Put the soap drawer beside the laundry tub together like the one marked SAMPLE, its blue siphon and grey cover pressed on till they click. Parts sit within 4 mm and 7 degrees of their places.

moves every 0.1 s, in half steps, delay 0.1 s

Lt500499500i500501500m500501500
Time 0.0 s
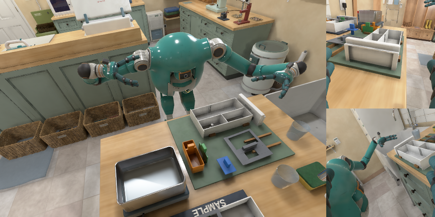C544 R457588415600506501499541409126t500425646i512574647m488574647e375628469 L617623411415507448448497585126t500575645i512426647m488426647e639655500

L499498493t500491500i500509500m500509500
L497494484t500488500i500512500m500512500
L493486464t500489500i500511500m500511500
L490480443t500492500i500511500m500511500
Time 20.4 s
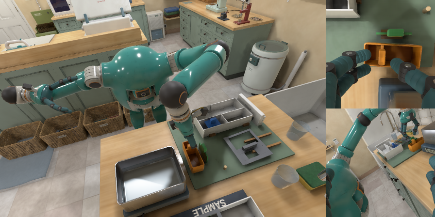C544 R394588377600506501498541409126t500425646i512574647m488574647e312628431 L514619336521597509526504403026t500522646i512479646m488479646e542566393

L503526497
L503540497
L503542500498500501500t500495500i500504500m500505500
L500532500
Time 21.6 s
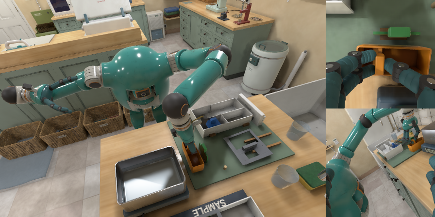C544 R394588377600506501498541409126t500425646i512574647m488574647e312628431 L514629336520598509526503403008t500512644i512486645m488487646e544570392

Lt500485493i500512495m500513495
hold
hold
L500488500
L500472500
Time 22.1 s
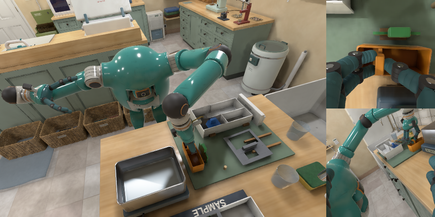C544 R394588377600506501498541409126t500425646i512574647m488574647e312628431 L514629336520598509526503403006t500511644i512487645m488487645e544570392

L498450501
L498430501
L500420500500504500500e481466509
L503422503500508500500e484466512
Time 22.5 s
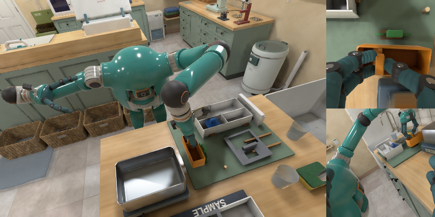C544 R394588377600506501498541409126t500425646i512574647m488574647e312628431 L514617336520598509525503403006t500511644i512487645m488488645e543566394

L516438512502518499500
L531458521502530499500
L545478530500536500500
L551492535500538500500
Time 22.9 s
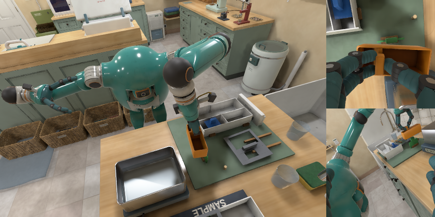C544 R394588377600506501498541409126t500425646i512574647m488574647e312628431 L519605339521598505509504400006t500511644i512487645m488488645e543561397

L554500535502538499500
L553502536502536499500
L553500536502536499500
L553500536502538499500
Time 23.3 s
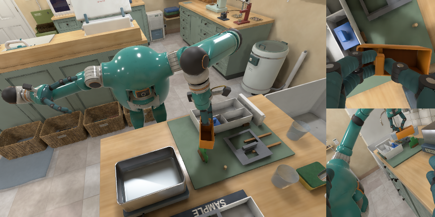C544 R394588377600506501498541409126t500425646i512574647m488574647e312628431 L530605347522598499480503402006t500511644i512487645m488488645e556562407

L554500535502538499500
L556500536500538500500
L553500536501538502500e546512558
L553500536503538500500
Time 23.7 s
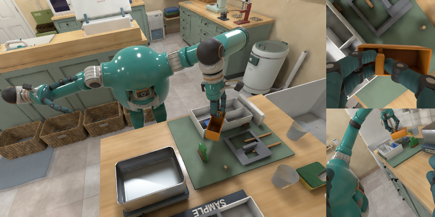C544 R394588377600506501498541409126t500425646i512574647m488574647e312628431 L542605355521598492453503412006t500511644i512487645m488488645e568565418

L553498536502536499500
L556500536502538499500
L554500535502538499500
L554500535502538499500
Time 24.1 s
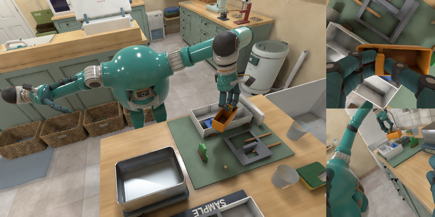C544 R394588377600506501498541409126t500425646i512574647m488574647e312628432 L554605363518598487430503429006t500511644i512487645m488488645e576569431

L554500535502538499500
L554500535503538500500
L553502536503538500500
L551506535500536500500
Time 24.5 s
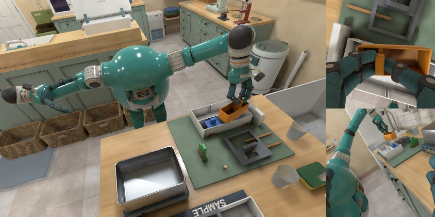C544 R394588377600506501498541409126t500425646i512574647m488574647e312627432 L566605370513598483413504451006t500511644i512487645m488488645e582574443

L548518530500528500500
L539530524502522499500
L523534514
L509528508500504500500
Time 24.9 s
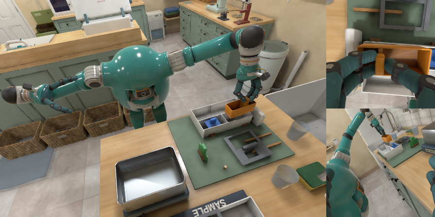C544 R394588377600506501498541409126t500425646i512574647m488574647e312627432 L575610376510598481405504469006t500511644i512487645m488488645e585579454

L501516502
hold
hold
hold
L498502501500500503500
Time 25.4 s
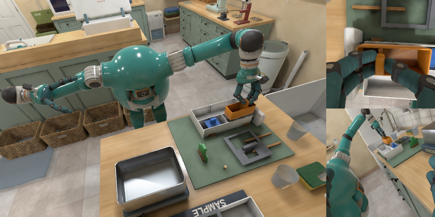C544 R394588377600506501498541409126t500425646i512574647m488574647e312627432 L575613377510598480405504470006t500511644i512487645m488488645e585580456

L497506503500502506500
L497508503500502506500
L498510501
L500512500500500503500
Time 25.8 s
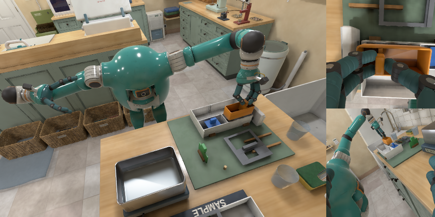C544 R394588377600506501498541409126t500425646i512574647m488574647e312627431 L575614377507598480404501471006t500511644i512487645m488488645e586581457

L500512500
L500510500
L500510500
L500512500
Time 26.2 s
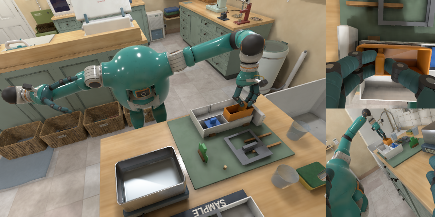C544 R394588377600506501498541409126t500425646i512574647m488574647e312627431 L575616377506598480404500471006t500511644i512487645m488488645e586581458

L500512500
L500510500
L500510500
L500510500
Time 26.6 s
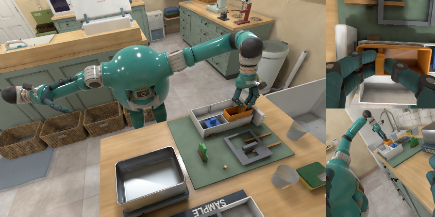C544 R394588377600506501498541409126t500425646i512574647m488574647e312627431 L575619377506598480404500471006t500511644i512487645m488488645e586582459

L500512500
L498512501
L500512500
L500510500
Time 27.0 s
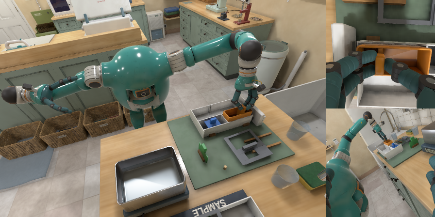C544 R394588377600506501498541409126t500425646i512574647m488574647e312627431 L575622377506598480404500471006t500511644i512487645m488488645e586582459

L500510500
L500510500
L500512500
L500512500
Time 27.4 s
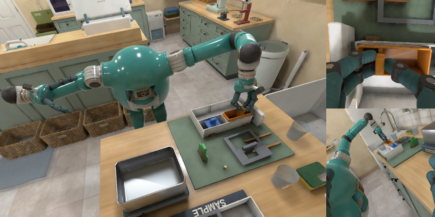C544 R394588377600506501498541409126t500425646i512574647m488574647e312627431 L575624377506598480404500471006t500511644i512487645m488488645e586582460

L500510500
L500510500
L500510500
L500512500
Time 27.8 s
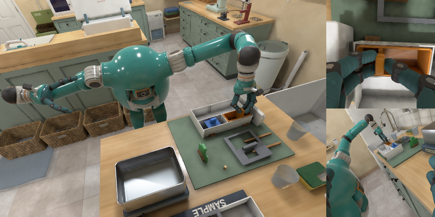C544 R394588377600506501498541409126t500425646i512574647m488574647e312627431 L575626377506598480404500471006t500511644i512487645m488488645e586583460

L500510500
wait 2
Lt500487494i500509497m500510496
Lt500495498i500504499m500504499
Lt500501500i500499500m500499500
Lt500502500i500498500m500498500
Lt500503500i500497500m500497500
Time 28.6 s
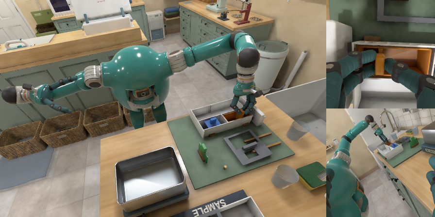C544 R394588377600506501498541409126t500425646i512574647m488574647e312627431 L575628377506598480404500471009t500513644i512486645m488486646e586583460

hold
Li500499500m500499500
Lt500503500m500499500
Lt500503501i500499501m500498501
L500490500t500503501i500498501
L500478500t500503501
L503466503m500499500
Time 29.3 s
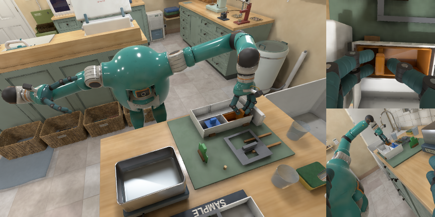C544 R394588377600506501498541409126t500425646i512574647m488574647e312627431 L575628377506598480404500470017t500517644i512483646m488483646e586583460

L507456505502500499500t500503500i500497500m500497500
L520462514504500499500t500506500i500494500m500494500
L535474525504500499500
L547484536506500500500
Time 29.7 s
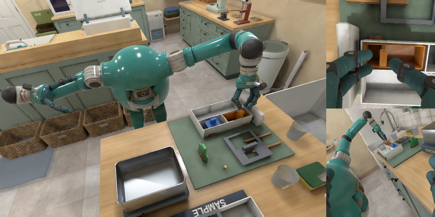C544 R394588377600506501498541409126t500425646i512574647m488574647e312627432 L577619378506598481404500471024t500521645i512480646m488480647e586582460

L555488542507498499500e503516524
L546494534
L530496522504500499500
L516498512
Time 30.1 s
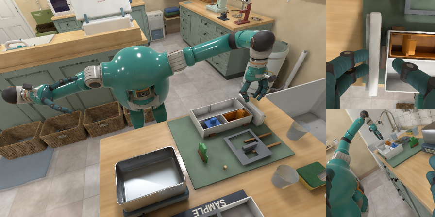C544 R394588377600506501498541409126t500425646i512574647m488574647e312628431 L587617386506599484405501470031t500525645i512476646m488476647e586585465

hold
hold
hold
L500510497
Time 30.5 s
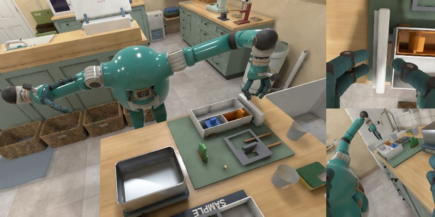C544 R394588377600506501498541409126t500425646i512574647m488574647e312628431 L589616388506599486404502470031t500525645i512476646m488476647e586585466

L500520497
L499534498
L499542498t500497500i500504500m500504500
L500538500499500498500t500496500i500505500m500505500
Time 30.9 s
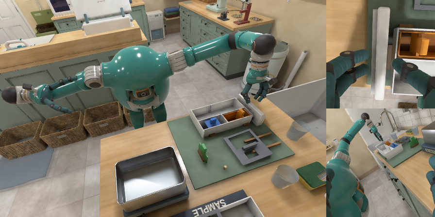C544 R394588377600506501498541409126t500425646i512574647m488574647e312628431 L589622388507599486404502470031t500525645i512476646m488476647e586585466

L500526500
L498514501t500499500i500501500m500501500
Lt500495499i500504499m500504499
L500500500t500499500i500501500m500502500
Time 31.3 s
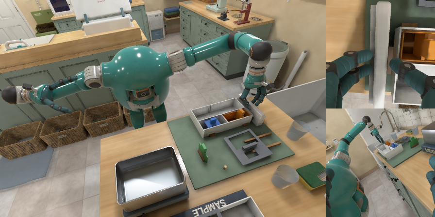C544 R394588377600506501498541409126t500425646i512574647m488574647e312628431 L589627388507599486405503470023t500521645i512481646m488481647e586586468

Lt500495499i500504499m500505499
Lt500497501i500504501m500504501
Lm500504501
Lt500502501i500504501m500499500
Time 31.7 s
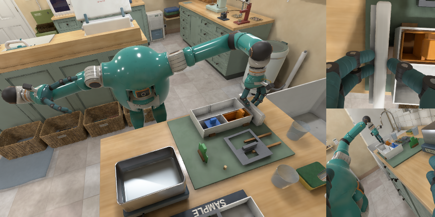C544 R394588377600506501498541409126t500425646i512574647m488574647e312628431 L589626388507599486405503470016t500517645i512484647m488484647e586586468

Lt500497498i500502498m500503498
Lt500491496i500505497m500507497
Lt500486494i500507496m500510496
Lt500488496i500508497m500509497
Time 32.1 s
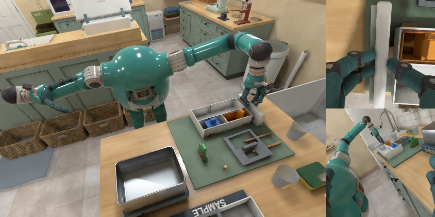C544 R394588377600506501498541409126t500425646i512574647m488574647e312628431 L589627388507599486405503470014t500517645i512485646m488486646e586586468

Lt500489496
Lm500509497
hold
L500498500
L500490500
L500476500
L500456500
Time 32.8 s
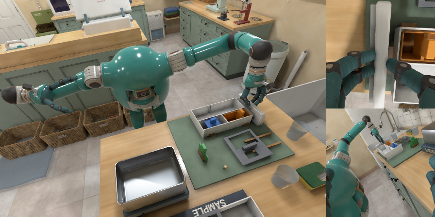C544 R394588377600506501498541409126t500425646i512574647m488574647e312628431 L589625388507599486405503470013t500516645i512485646m488486646e586586468

L500438500
L500420500500498500500
L496414498
L479430494
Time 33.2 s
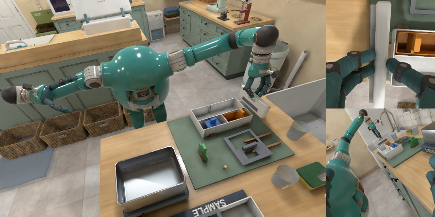C544 R394588377600506501498541409126t500425646i512574647m488574647e312628431 L589611388507599485405502470013t500516645i512485646m488486646e586584465

L457454490
L430478484
L411494477
L401500475
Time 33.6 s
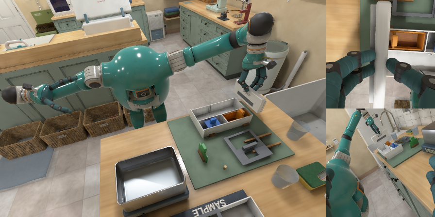C544 R394588377600506501498541409126t500425646i512574647m488574647e312628431 L577602385507599486405503470013t500516645i512485646m488486646e585580458

L397500473e489472457
L397500473e486470454
L398498475
L397500473
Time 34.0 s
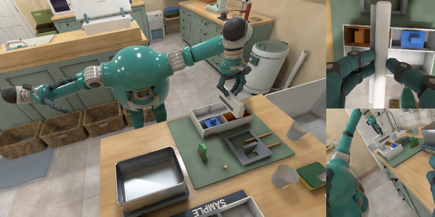C544 R394588377600506501498541409126t500425646i512574647m488574647e312628431 L555602379508599486405503470013t500516645i512485646m488486646e583575449

L397500473498500501500
L398500475
L402504476e465468438
L419518480e469476450
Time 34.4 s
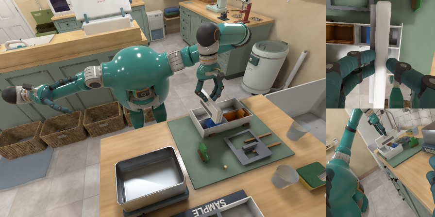C544 R394588377600506501498541409126t500425646i512574647m488574647e312628431 L533602373508599486405503470013t500516645i512485646m488486646e578569435

L442534485e480488465
L469536492
L490526498
L500514500
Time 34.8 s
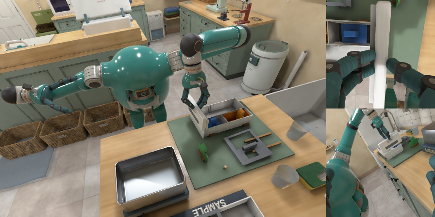C544 R394588377600506501498541409126t500425646i512574647m488574647e312627431 L522609370508599486405503469013t500516645i512485646m488486646e573565426

hold
L500500500500502500500
hold
hold
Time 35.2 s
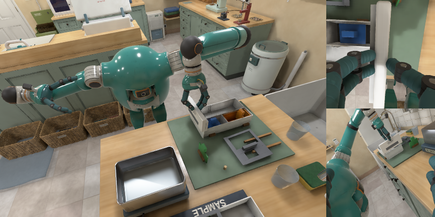C544 R394588377600506501498541409126t500425646i512574647m488574647e312627431 L523610370508599486405503470013t500516645i512485646m488486646e573566426

hold
L500502500
L499508498503500500500
L500512500
L500512500
L500510500
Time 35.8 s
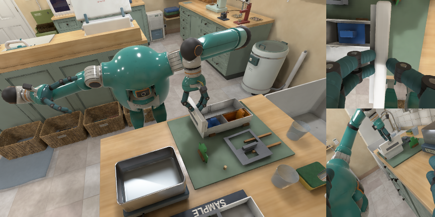C544 R394588377600506501498541409126t500425646i512574647m488574647e312627432 L522611370508599487405503470013t500516645i512485646m488486646e573566426

L498510501
L498510501
L500510500
L500510500
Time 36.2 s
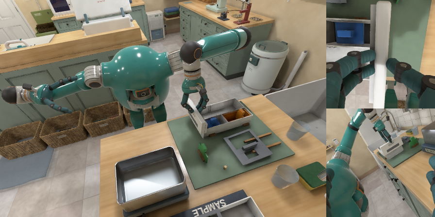C544 R394588377600506501498541409126t500425646i512574647m488574647e312627431 L522614370508599487405503470013t500516645i512485646m488486646e573567426

L500512500
L500512500
L500510500
L500510500
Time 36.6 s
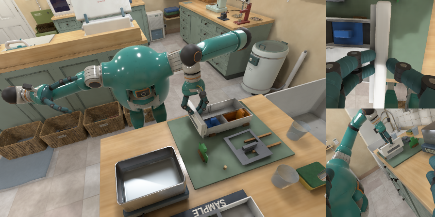C544 R394588377600506501498541409126t500425646i512574647m488574647e312627431 L522617370508599487405503470013t500516645i512485646m488486646e574568426

L500510500
L500510500
L500512500
L500512500
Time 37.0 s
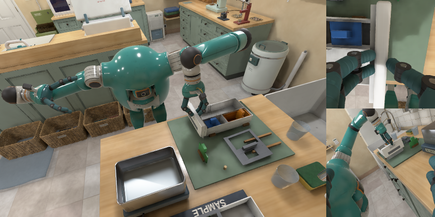C544 R394588377600506501498541409126t500425646i512574647m488574647e312627431 L522619370508599487405504470013t500516645i512485646m488486646e574569425

L500510500
L500510500
L500512500
L500512500
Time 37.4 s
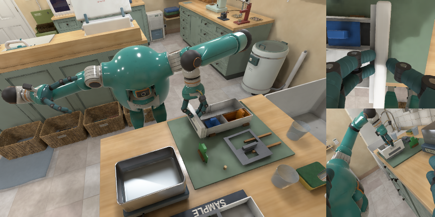C544 R394588377600506501498541409126t500425646i512574647m488574647e312627431 L522622370508599487405504470013t500516645i512485646m488486646e574570425

L500510500
L500510500
L500510500
L500510500
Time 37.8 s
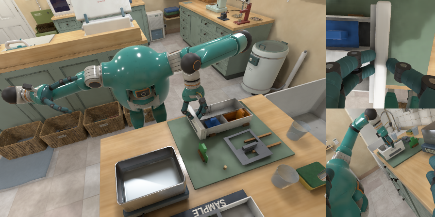C544 R394588377600506501498541409126t500425646i512574647m488574647e312627431 L522624370508599487405504470013t500516645i512485646m488486646e575570425

L500508500
hold
hold
hold
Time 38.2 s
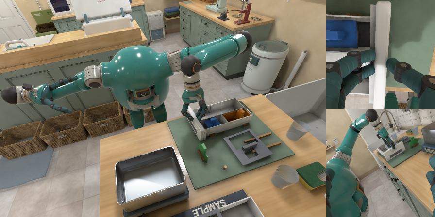C544 R394588377600506501498541409126t500425646i512574647m488574647e312627431 L522626370508599487405504470013t500516645i512485646m488486646e575571425

L500500500t500494498i500505499m500505499
Lt500499500i500501500m500501500
Lt500501500i500499500m500499500
Lt500502500i500497500m500497500
Lt500503500i500496500m500496500
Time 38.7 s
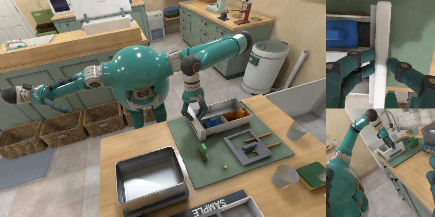C544 R394588377600506501498541409126t500425646i512574647m488574647e312627431 L522626370508599487405504470015t500517645i512485646m488485647e575571425

hold
Lm500497500
Lt500501500i500498500m500498500
Lt500501500m500498500
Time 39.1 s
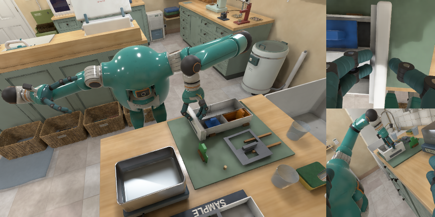C544 R394588377600506501498541409126t500425646i512574647m488574647e312627431 L522626370508599487405504470022t500520645i512481646m488481647e575571425

Lt500502500
L500496500
L500486500
L500472500e494484505
L500456497
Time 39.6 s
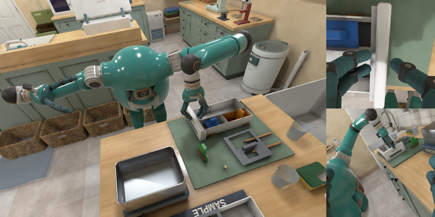C544 R394588377600506501498541409126t500425646i512574647m488574647e312627431 L522624370508599487405503470025t500522645i512480646m488479647e575571425

L501450486497500500500i500499500m500499500
L503460470493500498500
L505478451492500497500
L506494428489500496500
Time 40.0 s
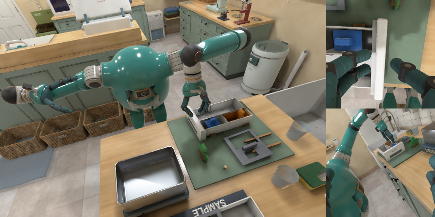C544 R394588377600506501498541409126t500425646i512574647m488574647e312628431 L523615365508598484405503470026t500522645i512479647m488478647e573567425

L507506414487500498500
L508510406486500496500
L509510407486502496500e474500461
L508508421486502496500
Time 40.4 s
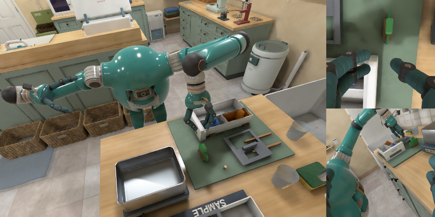C544 R394588377600506501498541409126t500425646i512574647m488574647e312628431 L525616346511596476405503470026t500522645i512479647m488478647e569568416

L507504441489500496500
L503502460
L502502477497500500500
hold
